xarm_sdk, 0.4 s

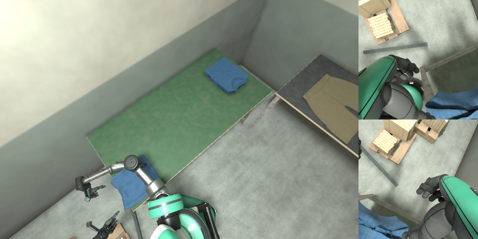R 511 -414 89, -49 -6 -87, 81 36 -47, 75, tips 15 2 125, 21 92 125, 4 92 125, -12 93 122, -28 94 107. L 446 -231 27, -52 -56 -64, -62 -27 74, 86, tips 15 3 125, 21 -97 126, 4 -98 125, -12 -98 122, -28 -98 105. Base. Camera -66 -211 1366, -8 -41 -91, -96 27 -4
right.set_servo_cartesian([510.6, -413.9, 89.4, -151.5, -7.3, 109.9])
right.set_gripper_position(667)
right.move_thumb(14.8, 1.8, 124.5)
right.move_index(21.1, 92.1, 125.2)
right.move_middle(4.2, 92.0, 125.4)
right.move_ring(-12.3, 92.6, 121.9)
right.move_little(-27.5, 94.0, 107.4)
left.set_servo_cartesian([446.0, -230.8, 27.0, 131.0, -11.8, -53.0])
left.set_gripper_position(762)
left.move_thumb(14.9, 3.2, 124.7)
left.move_index(21.0, -97.1, 125.7)
left.move_middle(3.8, -98.4, 125.4)
left.move_ring(-12.0, -98.0, 121.9)
left.move_little(-27.9, -98.2, 105.4)
base.move(0.0, 0.0, 0.0)

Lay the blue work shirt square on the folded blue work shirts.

right.set_servo_cartesian([521.8, -429.5, 59.2, -139.5, -6.0, 108.9])
right.set_gripper_position(664)
right.move_thumb(15.0, 1.6, 124.5)
right.move_middle(4.3, 92.1, 125.0)
right.move_little(-27.5, 94.3, 107.5)
left.set_servo_cartesian([443.5, -235.1, 26.6, 131.3, -11.4, -53.8])
left.set_gripper_position(694)
left.move_thumb(14.9, -1.6, 124.3)
left.move_index(21.0, -93.8, 126.0)
left.move_middle(3.8, -94.5, 125.4)
left.move_ring(-12.0, -94.4, 121.9)
left.move_little(-28.0, -94.6, 107.1)
